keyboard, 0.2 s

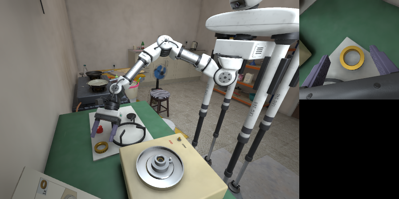R -193 406 451, -19 69 -70, -96 0 26, 78. Base. Camera 471, 2 44 90, 100 -3 0

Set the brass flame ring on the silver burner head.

> a3 f17 s8
